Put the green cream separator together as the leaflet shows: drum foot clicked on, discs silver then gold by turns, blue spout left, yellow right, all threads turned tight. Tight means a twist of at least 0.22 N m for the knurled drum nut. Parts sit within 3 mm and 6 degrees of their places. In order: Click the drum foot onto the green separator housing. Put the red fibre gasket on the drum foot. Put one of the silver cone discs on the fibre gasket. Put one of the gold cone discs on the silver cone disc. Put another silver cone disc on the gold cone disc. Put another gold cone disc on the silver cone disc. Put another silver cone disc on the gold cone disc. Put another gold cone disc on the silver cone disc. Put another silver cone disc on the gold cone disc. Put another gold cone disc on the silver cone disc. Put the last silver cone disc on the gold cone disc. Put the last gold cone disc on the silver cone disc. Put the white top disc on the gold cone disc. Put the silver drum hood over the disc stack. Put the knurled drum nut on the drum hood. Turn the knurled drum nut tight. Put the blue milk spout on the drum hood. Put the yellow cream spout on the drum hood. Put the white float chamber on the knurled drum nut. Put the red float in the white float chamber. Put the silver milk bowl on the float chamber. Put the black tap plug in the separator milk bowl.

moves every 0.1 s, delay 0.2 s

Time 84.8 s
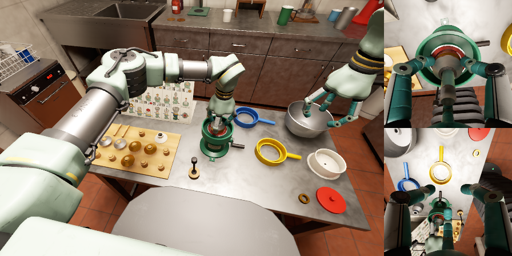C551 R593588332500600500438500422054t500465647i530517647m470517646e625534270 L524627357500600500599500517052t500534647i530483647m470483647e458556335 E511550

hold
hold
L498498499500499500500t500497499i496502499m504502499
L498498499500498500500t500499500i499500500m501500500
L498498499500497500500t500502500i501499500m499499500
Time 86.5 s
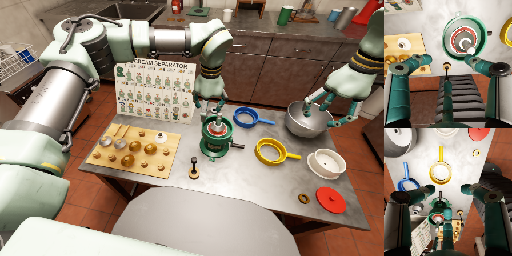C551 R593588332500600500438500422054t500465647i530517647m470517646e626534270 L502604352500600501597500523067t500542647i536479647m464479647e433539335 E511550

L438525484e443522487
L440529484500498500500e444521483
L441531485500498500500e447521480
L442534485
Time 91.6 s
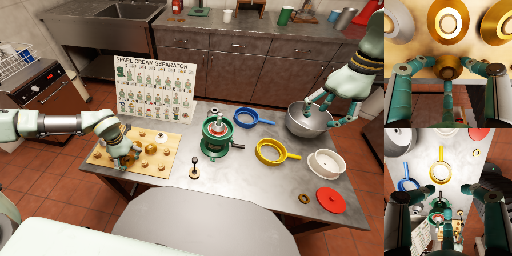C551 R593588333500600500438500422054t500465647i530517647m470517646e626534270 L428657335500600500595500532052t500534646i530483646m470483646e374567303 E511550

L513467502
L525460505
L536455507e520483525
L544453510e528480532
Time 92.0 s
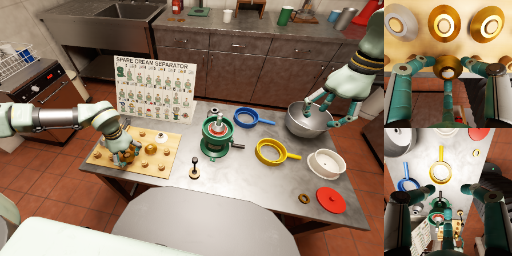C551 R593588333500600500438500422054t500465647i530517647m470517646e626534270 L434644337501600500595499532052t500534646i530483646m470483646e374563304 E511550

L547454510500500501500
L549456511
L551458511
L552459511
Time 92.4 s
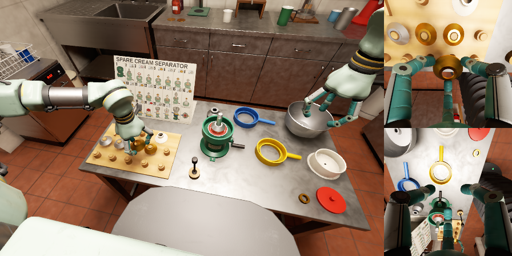C551 R593588333500600500438500422054t500465647i530517647m470517646e626534270 L451628341500600500595500532052t500534646i530483646m470483646e384555315 E511550

L553461511
L554464512
L556466512
L558469513
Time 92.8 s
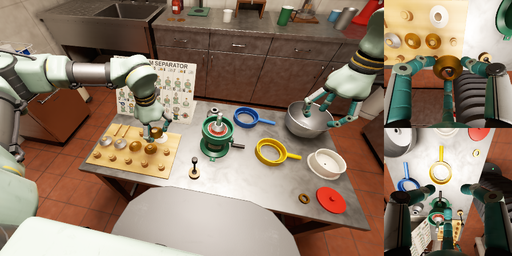C551 R593588332500600500438500422054t500465647i530517647m470517646e626534270 L468616344500600500595500532052t500534646i530483646m470483646e400549326 E511550

L559472513
L560476514
L561481514
L562487514
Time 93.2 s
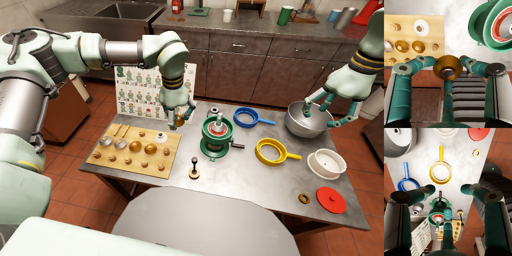C551 R593588332500600500438500422054t500465647i530517647m470517646e626534270 L489606349499600500595501532052t500534646i530483646m470483646e421542333 E511550

L562493514
L559501513
L554508512
L541511509
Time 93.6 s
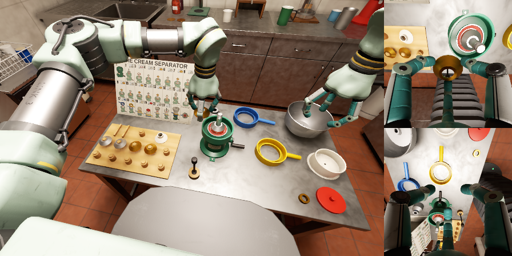C551 R593588332500600500438500422054t500465647i530517647m470517646e626534270 L512603354499600499595501532052t500534646i530483646m470483646e444541335 E511550

L528510506
L513506503
hold
L499500500501500499500
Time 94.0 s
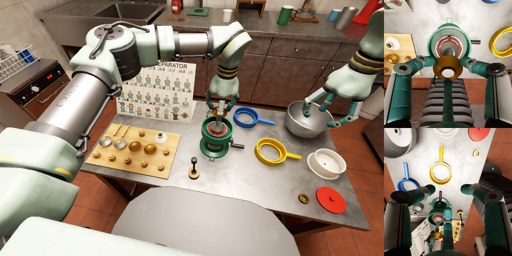C551 R593588332500600500438500422054t500465647i530517647m470517646e625534270 L524607357499600499595501532052t500534646i530483646m470483646e457543335 E511550

L499499499
hold
L499499499
L498504499
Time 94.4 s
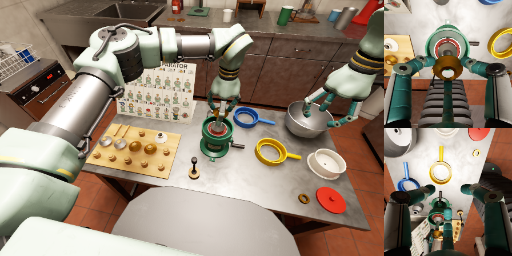C551 R593588332500600500438500422054t500465647i530517647m470517646e626534270 L524608357500600500595500532052t500534646i530483646m470483646e457544335 E511550

L497510499
L497519499
L498527499
L498532499
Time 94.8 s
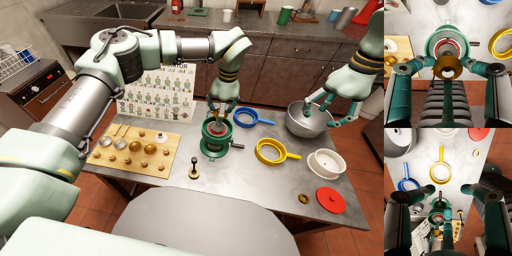C551 R593588332500600500438500422054t500465647i530517647m470517646e625534270 L524611358500600500595500532052t500534646i530483646m470483646e457546335 E511550

L499532499
L499526499
L499519498
L499512499
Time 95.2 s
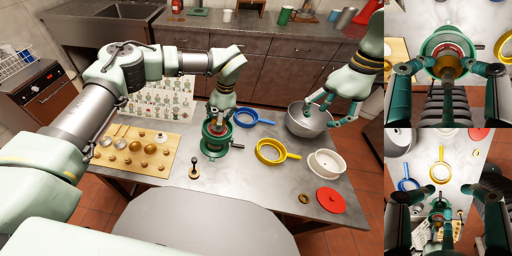C551 R593588332500600500438500422054t500465647i530517647m470517646e625534270 L524623357500600500595500532052t500534646i530483646m470483646e457553335 E511550

L498508498
L498504499
hold
hold
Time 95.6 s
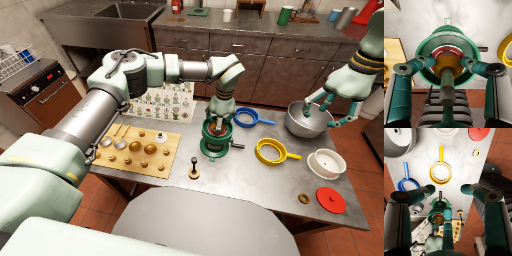C551 R593588332500600500438500422054t500465647i530517647m470517646e625534270 L524627357500600500595500532052t500534646i530483646m470483646e457556335 E511550

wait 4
L498498498
hold
hold
hold
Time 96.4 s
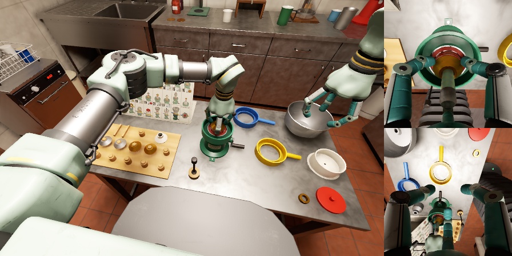C551 R593588332500600500438500422054t500465647i530517647m470517646e625534270 L524627357500600500595500532052t500534646i530483646m470483646e457556335 E511550

L498499499500499500500t500496499i494503499m505503499
L499498499500498500500t500499500i498501500m502501500
L499498499500497500500t500501500i501500500m499500500
L499497499500496500500t500502500i502499500m498499500
L498489499t500503500i503498500m497498500
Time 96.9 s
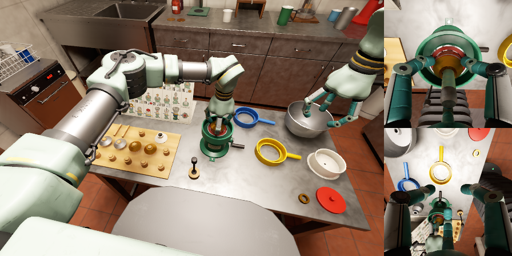C551 R593588332500600500438500422054t500465647i530517647m470517646e625534270 L524627357500600500594500535055t500536647i531483647m469482647e457556335 E511550

L497478499t500504500i504498500m497498500
L494461499500499500500t500504500i504498500m496498500
L488451499500498500500t500503500
L475449499500495500500t500502500i501499500m498499500
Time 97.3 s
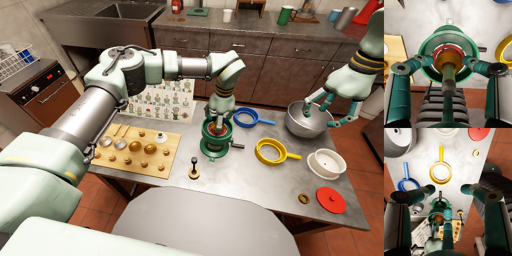C551 R593588332500600500438500422054t500465647i530517647m470517646e625534270 L523620357500600500593500537062t500539647i535481647m466480647e456552335 E511550

L462457499500492500500
L447472499500489500500e452488500
L437488500500487500500
L432503501499486500500
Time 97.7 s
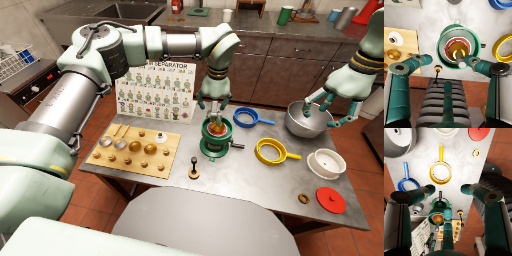C551 R593588332500600500438500422054t500465647i530517647m470517646e625534270 L511605358500600501589500545066t500541647i535480647m464480647e444541336 E511550

L432512501499486500500
L434518500499486500500
L435522499500487500500
L436524500500487500500
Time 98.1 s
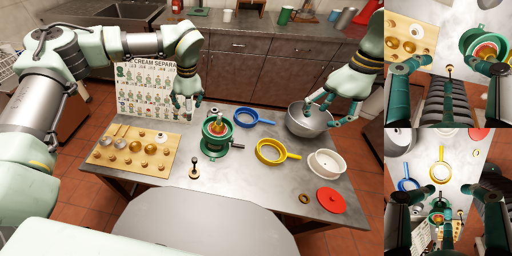C551 R593588332500600500438500422054t500465647i530517647m470517646e626534269 L488608359500600500580500560066t500541647i535480647m464480647e422544333 E511550

L436526500500487501500
L437528500500487501500
L437529500500487500500
L438529500500487500500
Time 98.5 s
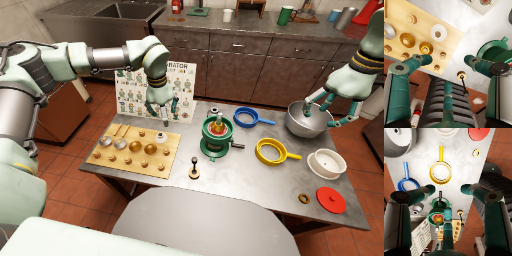C551 R593588332500600500438500422054t500465647i530517647m470517646e626534270 L465617359500600500569500572066t500541647i535480647m464480647e402550327 E511550

L438529500500487500500
L438529500500487500500
L438529500500487500500
L438528500500487500500
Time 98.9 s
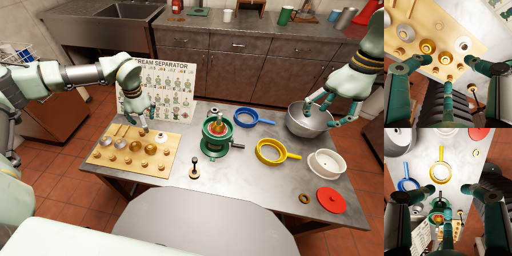C551 R593588332500600500438500422054t500465647i530517647m470517646e626534270 L443628360500600500557500582066t500541647i535480647m464480647e387557317 E511550

L438527501500487500500
L438526500500487500500
L438524500501487501500
L439521500501487501500
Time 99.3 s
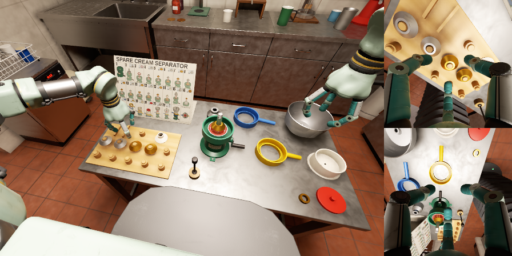C551 R593588332500600500438500422054t500465647i530517647m470517646e626534270 L420639361501600500542500591066t500541647i535480647m464480647e377561308 E511550

L443518500501488501500
L454512500500490500500
L467507500500493500500
L482502499500496500500
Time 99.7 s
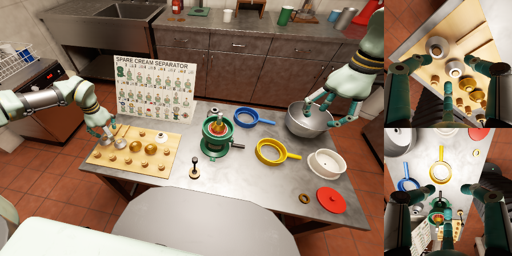C551 R593588333500600500438500422054t500465647i530517647m470517646e626534270 L400646361500600500528500596066t500541647i535480647m464480647e372563301 E511550

L493500499
hold
hold
hold
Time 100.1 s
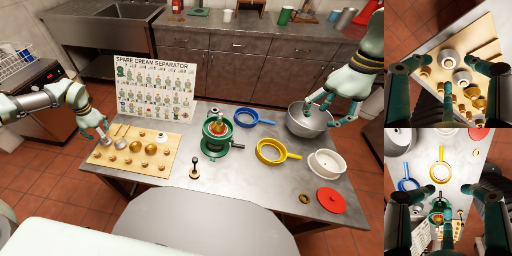C551 R593588333500600500438500422054t500465647i530517647m470517646e626534270 L395647362500600500525500597066t500541647i535480647m464480647e371564299 E511550

hold
L502498499
L503498499
hold
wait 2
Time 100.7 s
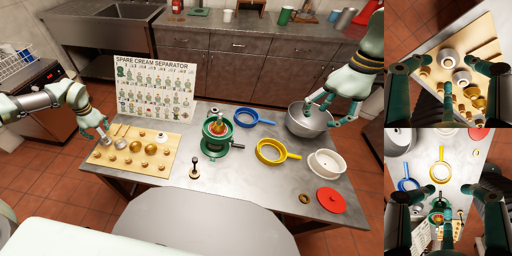C551 R593588333500600500438500422054t500465647i530517647m470517646e626534270 L395647362500600500525500597066t500541647i535480647m464480647e371564300 E511550

L500506499
L500513499
L500519499
L501520499
L501517499
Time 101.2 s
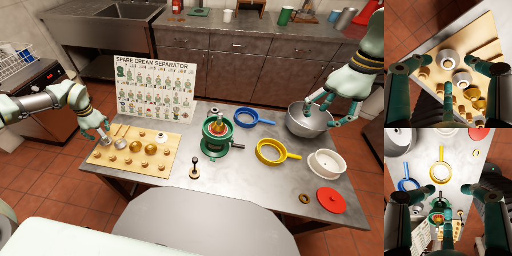C551 R593588333500600500438500422054t500465647i530517647m470517646e626534270 L395651362500600500525500597066t500541647i535480647m464480647e372566300 E511550

L500513499
L500506499
hold
hold
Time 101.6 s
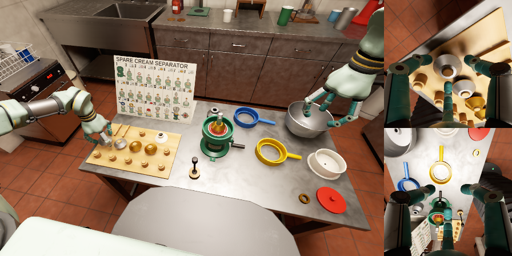C551 R593588333500600500438500422054t500465647i530517647m470517646e626534270 L395657362500600500525500597066t500541647i535480647m464480647e373568301 E511550

hold
Lt500495500i495502500m505502500
hold
Lt500495500i495503500m505502500
Lt500498500i499501500m501501500
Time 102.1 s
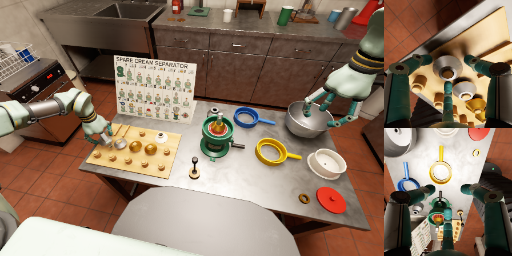C551 R593588333500600500438500422054t500465647i530517647m470517646e626534270 L395657362500600500525500597061t500539647i533481647m466480647e373568301 E511550

Lt500496499i495503499m505503499
Lt500494499i492505498m508505498
hold
Lt500494499
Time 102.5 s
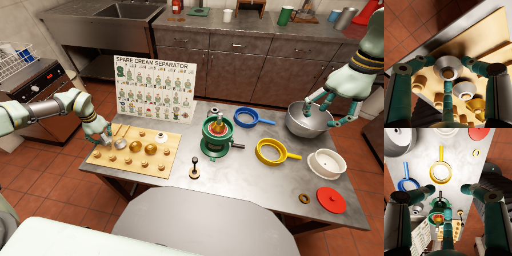C551 R593588333500600500438500422054t500465647i530517647m470517646e626534270 L395657362500600500525500597053t500535646i530483647m470482647e373568301 E511550

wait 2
L501495499
L501488499
L504479499
L509470499
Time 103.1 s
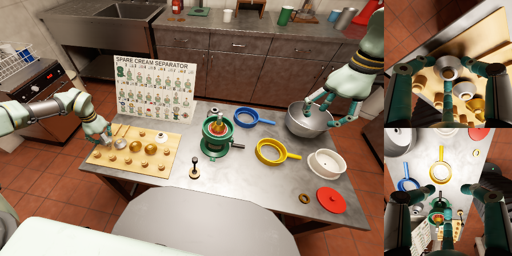C551 R593588333500600500438500422054t500465647i530517647m470517646e626534270 L395656362500600500525500597053t500535647i530483647m470483647e373568301 E511550

L521464498
L535460498
L547460498
L554461498
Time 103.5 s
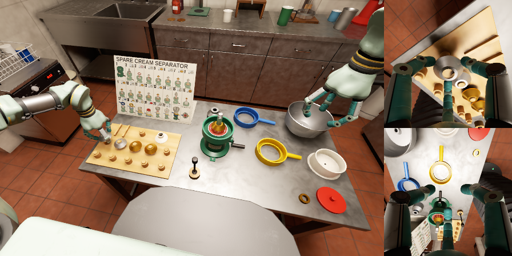C551 R593588333500600500438500422054t500465647i530517647m470517646e626534270 L400646362500600500525500597053t500535647i530483647m470483647e372563301 E511550

L558464497e518486523
L559466497
L560468497
L561470498
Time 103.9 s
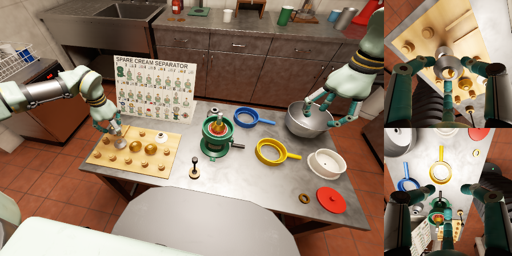C551 R593588333500600500438500422054t500465647i530517647m470517646e626534270 L419633361500600501525500597053t500535647i530483647m470483647e377558308 E511550

L562472498
L562473498
L563474497
L563475498
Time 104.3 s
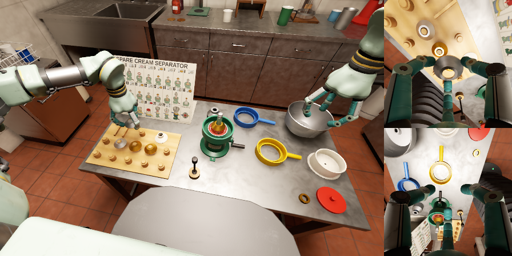C551 R593587332500600500438500422054t500465647i530517647m470517646e626534270 L441622360500600500525500597053t500535647i530483647m470483647e388555318 E511550

L563477497
L563478498
L564479497
L564481497
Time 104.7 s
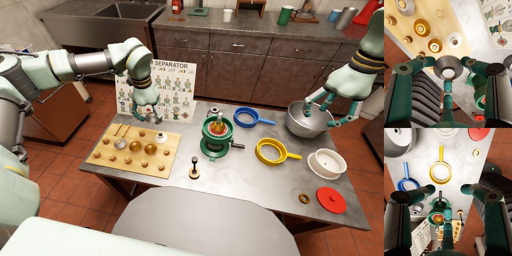C551 R593587332500600500438500422054t500465647i530517647m470517646e626534270 L464614359500600500525500597053t500535647i530483647m470483647e404551327 E511550

L565482497
L565484498
L566487498
L565490498
